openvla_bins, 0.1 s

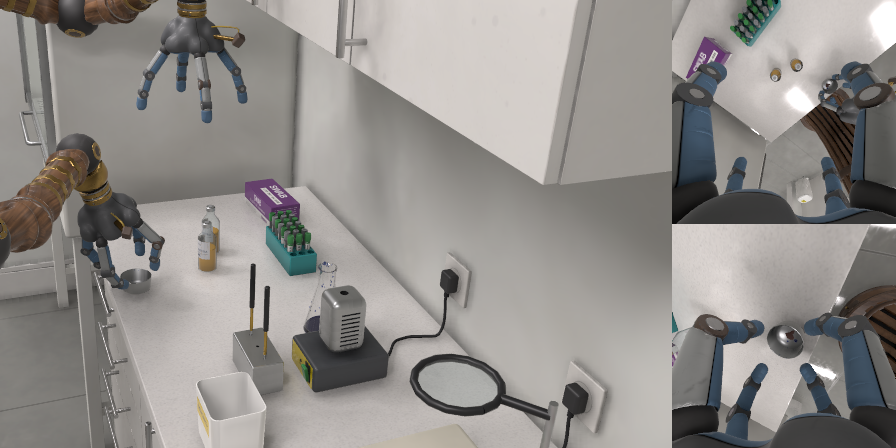R -435 87 1707, 21 78 59, -97 8 23, 82, tips 0 -51 179, 52 0 179, 0 51 179, -52 0 179. L -308 -269 1736, -6 90 43, 40 42 -82, 195, tips 0 110 179, 110 0 179, 0 -110 179, -110 0 179. Camera 904, 6 -90 -43

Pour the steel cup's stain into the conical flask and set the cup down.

127 113 120 128 128 128 108 128 128 128 128 128 128 128 128 128 128 128 128 128 128 128 128 128 128 255 128 128 128 128 128 128 128 128 128 128 128 128
